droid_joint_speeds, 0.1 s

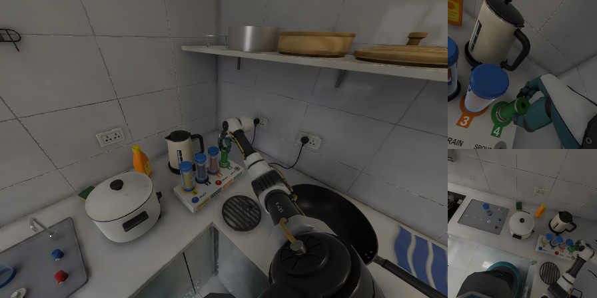R joints 43 44 65 43 -74 -12, 560 -578 955, 1 1 -100, 100 -10 1, 30, tips 16 23 125, 23 67 126, 6 68 125, -10 43 56, -22 42 51. Torso joints 347. Base. Head -45 34. Camera 72 -68 1465, 57 -59 -58, -71 -71 2

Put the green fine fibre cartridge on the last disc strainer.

[0.04, 0.02, 0.06, 0.00, -0.08, 0.04, 0.62, 0.002, -0.015, 0.001, 0.001, 0.016, -0.001, 0.000, 0.014, 0.002, 0.000, 0.000, 0.000, 0.000, 0.000, 0.000, 0.000, 0.000, 0.000, 0.00, 0.00, 0.00]
